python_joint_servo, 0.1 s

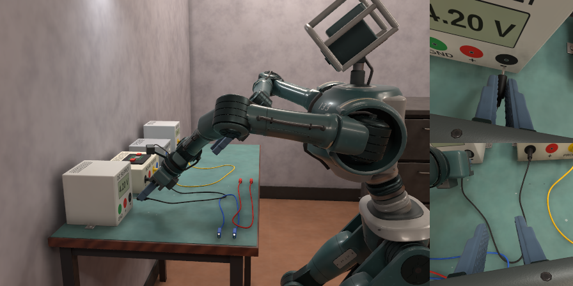R joints 106 47 -100 137 -126 73 83, 438 -104 944, 68 19 -71, 26 -96 -1, 34. L joints 102 9 -125 80 -123 50 93, 644 39 831, 70 0 -71, 0 -100 1, 11. Torso joints 288. Base. Camera 284 1184 1280, 12 -96 -24, -99 -12 -1
right.servo_j([1.854, 0.816, -1.746, 2.387, -2.196, 1.278, 1.449])
right.gripper.move(0.034)
left.servo_j([1.786, 0.165, -2.179, 1.392, -2.148, 0.873, 1.627])
left.gripper.move(0.011)
torso.move(0.288)
base.move(0.000, 0.000, 0.000)

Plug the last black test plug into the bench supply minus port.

right.servo_j([1.854, 0.817, -1.746, 2.388, -2.196, 1.277, 1.449])
left.servo_j([1.775, 0.163, -2.181, 1.378, -2.158, 0.864, 1.626])
left.gripper.move(0.000)
